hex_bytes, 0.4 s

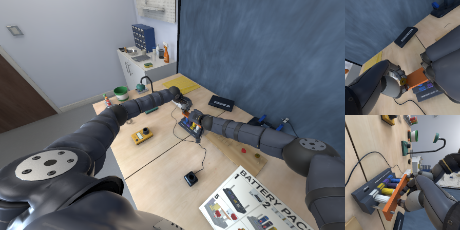R 158 571 514, 39 74 55, -81 0 58, 2, tips 14 35 124, 16 59 125, 6 44 74, -10 40 66, -21 39 59. L 90 570 598, 0 100 0, -70 0 -72, 14, tips 18 -33 124, 23 -62 125, 6 -62 125, -10 -42 56, -22 -41 51. Base. Head 29 46. Camera 686, 0 72 70, 100 0 0

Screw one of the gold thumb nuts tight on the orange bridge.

800800800800800800FFA8068137F88008008008008008008008008008008008007F87FB8008017FA927FFF7EA8018028008008008008008007F57F07F67F87EF7EF800800800800800
